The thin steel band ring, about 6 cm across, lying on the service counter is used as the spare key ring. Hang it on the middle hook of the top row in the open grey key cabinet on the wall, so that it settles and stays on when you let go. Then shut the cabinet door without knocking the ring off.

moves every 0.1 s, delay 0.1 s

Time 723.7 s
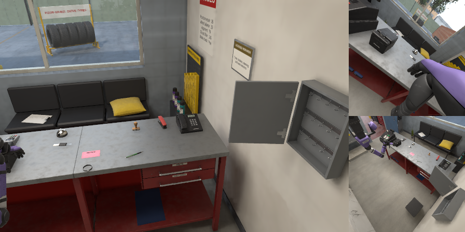C529 R282712509500600500480499598093t515490622i521603619m504605623r487605619l472601598e300728435

hold
Rm500499500
Ri498500500m500485501r500493502l500498501
Ri496500500m500461494r500464501l501481507
Ri495500500m501442477r501442485l504457503
Rm502448466r503438464l509439482
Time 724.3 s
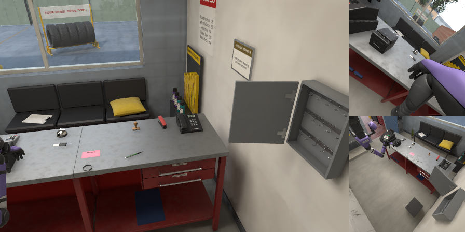C529 R282712509500600500480499598080t515490622i518603619m504568618r487572621l473582605e300728435

Rm502469470r504460461l509451468
Ri499500500r503483471l507473470
Rm501497493
Rt500501500i500499500
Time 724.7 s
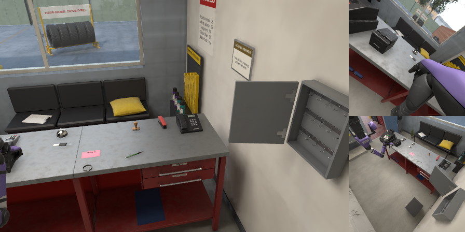C529 R282712509500600500480499598065t515490622i516603619m506537588r491532581l481533574e300728435

R502508506503501501500t500505500i500496501r500500497l501500497
R505520515508503503500l501500498
R509533521512505504500t500505500
R512539524515507505500t500505500
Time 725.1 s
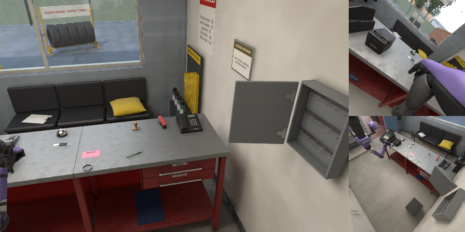C529 R284721516496599512485487598057t515496622i516599620m506537587r491532578l481532571e302732427

R516542526516509506500t500505500
R519542527516510506500t500501500i500503499
R524539529515512507500t500513501i500490503m500499498r500499498l501500498
R528536532513513507500t500501500i499500500m500499500r500499500l501500500
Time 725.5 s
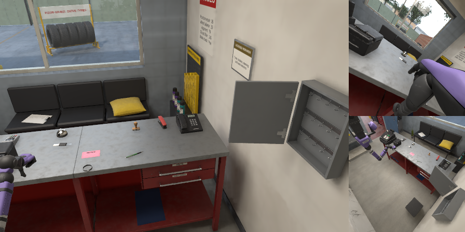C529 R290736527491595531499469595052t515500622i516599620m506536587r491532578l481532570e306737412

R533531534510515508500i499500500
R535525534508516508500t500499499i500499500m500500501
R538519533505517509500t500497500i500497501
R540514532502518509500
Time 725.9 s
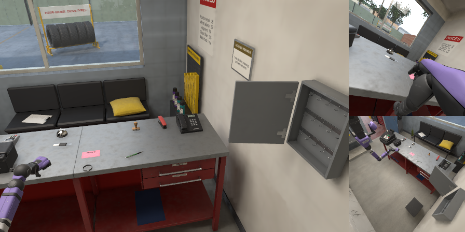C529 R304746541488590543524461589048t515502622i515596621m506536587r491531578l482532571e308736414

R542509532499518509500
R542506530498517509500
R541503528496517509500
R541503526495517509500
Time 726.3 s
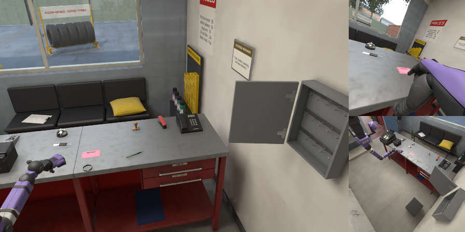C529 R323750555486590542552470580051t515499622i515595621m506536587r491531578l482532571e310732427

R540503525495516509500
R541505523495516509500
R539508520494516509500
R538511518493516509500
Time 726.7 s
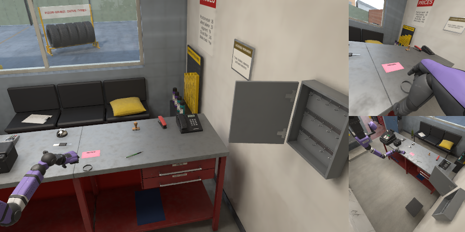C529 R338752563484590539570483569051t515499622i515595621m506536587r491531578l482532571e314725442

R537514515494515508500
R533517512494514507500
R527517508495512506500
R521513506496510504500
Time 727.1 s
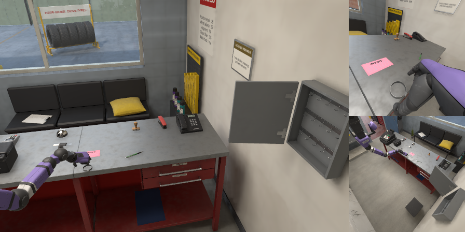C529 R352759568481592535584497555051t515499622i515595621m506536587r491531578l482532571e319716453

R514508503497506502500
hold
R501501500500501500500
hold
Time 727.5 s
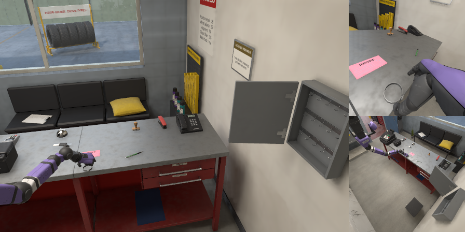C529 R355761569481592534587500550051t515499622i515595621m506536587r491531578l482532571e320713456

R499500500500500500500
R496505503
R493513508
R491517512
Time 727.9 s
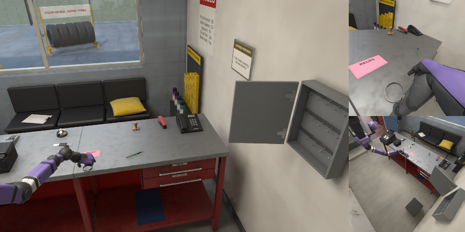C529 R354763570481592534587500550051t515499622i515595621m506536587r491531578l482532571e320711458

R491516511
R494515508
R496515504
R498514502
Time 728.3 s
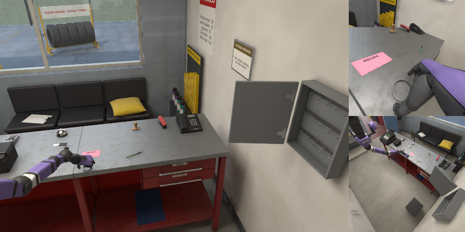C529 R351770574481592534587500550051t515499622i515595621m506536587r491531578l482532571e319706462

R499515501
R500510501
R500504500
Rt500502500
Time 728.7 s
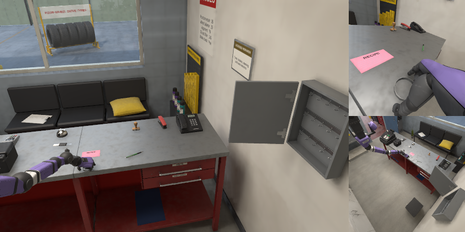C529 R351773575480592534587500550052t516498622i515595621m506536587r491531578l482532571e320704464

Rt499501500i500499500
Rt499509500i500491502
Rt499512500i500490502
Rt499512500
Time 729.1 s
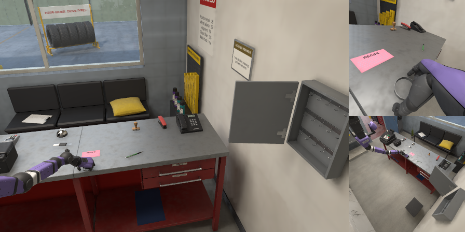C529 R351773575480592534587500550045t516501622i515588622m506536587r491531578l482532571e320704464

Rt499512500i500488500
Rt498510500i499495500
Rt498509500i500495500
R501503499t498502500i500497500
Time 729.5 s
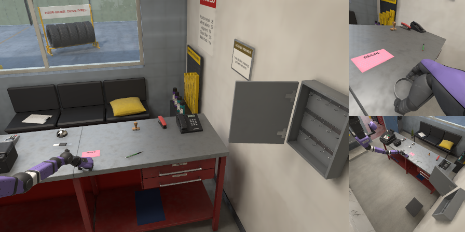C529 R351773575480592534587500550035t517508622i515581623m507536587r491531578l482532571e320704464

Rt498507500i501488500m500499497r500500497l501500498
Rt499514499i502481498m500498496r500499496l502499496
Rt499518498i502481498m500498496r500499496
R501499498t499521497i502479497m500498496r500499496l502499496
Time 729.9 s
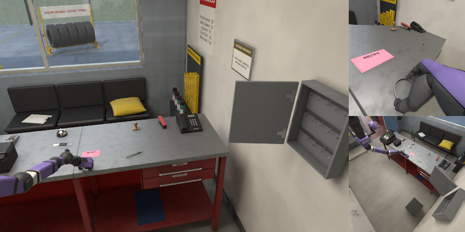C529 R351773575480592534587500550033t517507623i515577623m507534583r492530575l483531567e320704464

R502491498m500498496r500499496l502499496
R505481497m500498496r500499496l501499496
R509472496501500500500t501520497m500499496r500499496l501499496
R516466490501500501500i502478497m500499496r500499496l501500496
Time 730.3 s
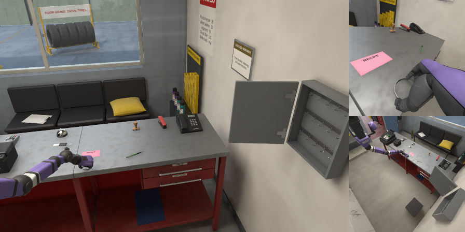C529 R353766573480592534587500550031t516509623i515578623m507532579r492529571l483530562e320708461

R522463484502500501500m500499496r500499496
R526464480502499500500m500499496r500499496
R528466476502499499500m500500496r500499496l500500498
R528469475502499499500
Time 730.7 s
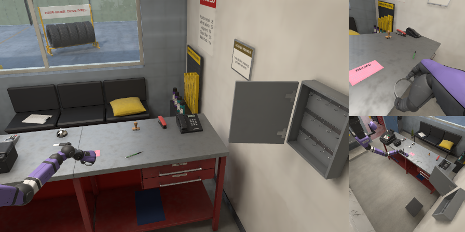C529 R363751565480591537586498550030t516509623i515578623m507531574r492528568l484530559e323715453

R526473474502499499500
R523478476502500499500m500501498r500500497l500501499
R519483479501500498500
R512489486
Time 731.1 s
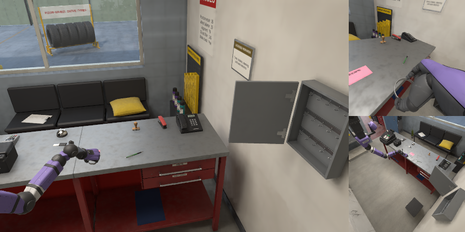C529 R373742555482590539586495551031t516509623i515578623m507532571r492528565l483531556e327720446

R506495493
hold
hold
hold
B500498500
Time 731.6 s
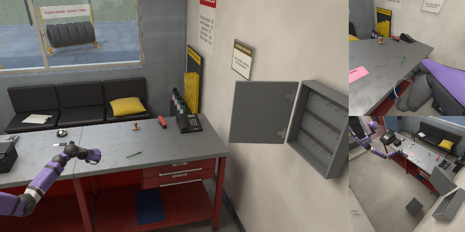C529 R374740553482590539586495551031t516509623i515578623m507532571r492528564l483531556e328720445

B500494500
R500500501501500500500 B500487500
B500479500
B501472500
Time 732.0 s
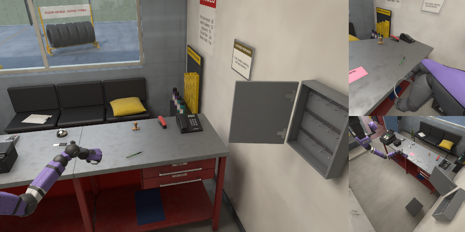C529 R377740554482590540586495551031t516509623i515578623m507532571r492528564l483531556e332720446

B501466500
B500460500
R501500499 B500455500
B501449500
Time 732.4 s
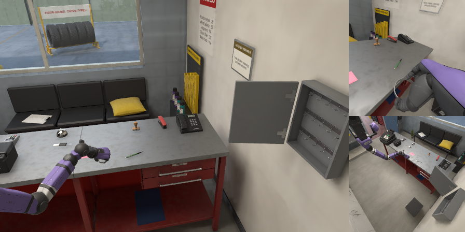C529 R392740557482590540586494551031t516509623i515578623m507532571r492528564l483531556e348720449

B501444500
B500439499
B500436499
B501432500
